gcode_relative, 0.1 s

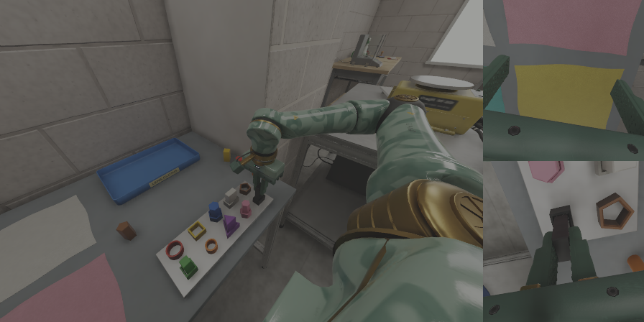R 381 -337 73, -1 0 -100, 100 6 -1, 14. L 451 296 180, -1 0 -100, -99 12 1, 110. Base. Camera 182 -60 460, 55 -54 -63, -70 -71 0

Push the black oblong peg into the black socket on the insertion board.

T1 G91 G1 X-0.1 Y0.5 Z-2.3 A0.0 B0.0 C0.0 S0.3
